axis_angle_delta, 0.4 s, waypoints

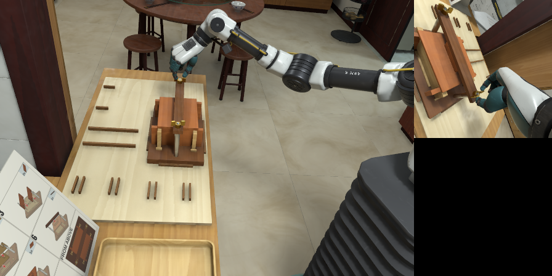R 507 -666 180, 8 -25 -97, 96 29 0, 9, tips 15 30 124, 15 64 125, 6 43 74, -10 40 66, -21 39 59. Base. Camera 795 362 777, -29 -72 -63, -95 30 10

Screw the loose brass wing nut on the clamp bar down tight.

position: 0.0 0.0 -1.1; rotation: -0.02 -0.01 1.00 0.2; gripper: 1.2; thumb: 0.0 -0.3 0.0; index: 0.0 0.2 0.0; middle: 0.0 0.0 0.0; ring: 0.0 0.0 0.0; little: 0.0 0.0 0.0
base: 0.0 0.0 0.0
